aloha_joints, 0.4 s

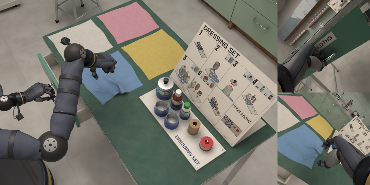R joints 75 40 -61 91 -126 81 -139, 650 -206 971, 0 0 -100, 100 5 0, 50, tips 16 15 125, 24 80 126, 6 79 125, -10 40 66, -21 39 59. L joints 31 26 -90 104 -44 -77 96, 469 20 704, 60 -4 -80, -79 7 -60, 0, tips 15 -38 124, 19 -51 125, 4 -51 124, -13 -54 121, -28 -51 109. Torso joints 628. Base. Camera 303 -891 1895, 35 46 -82, 79 -62 0
[0.538, 0.453, -1.568, 1.824, -0.776, -1.344, 1.676, 0.00, 0.015, -0.038, 0.124, 0.019, -0.051, 0.125, 0.004, -0.051, 0.124, -0.013, -0.054, 0.121, -0.028, -0.051, 0.109, 1.316, 0.700, -1.072, 1.586, -2.199, 1.414, -2.428, 0.52, 0.016, 0.015, 0.125, 0.024, 0.080, 0.126, 0.006, 0.079, 0.125, -0.010, 0.040, 0.066, -0.021, 0.039, 0.059, 0.628, 0.000, 0.000, 0.000]

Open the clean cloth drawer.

[0.493, 0.480, -1.617, 1.914, -0.822, -1.426, 1.668, 0.00, 0.020, -0.066, 0.111, 0.020, -0.036, 0.118, 0.005, -0.046, 0.121, -0.012, -0.051, 0.120, -0.025, -0.048, 0.108, 1.314, 0.703, -1.072, 1.591, -2.201, 1.413, -2.425, 0.52, 0.015, 0.015, 0.125, 0.024, 0.080, 0.126, 0.006, 0.079, 0.126, -0.010, 0.040, 0.065, -0.021, 0.039, 0.059, 0.629, 0.000, 0.000, -0.001]
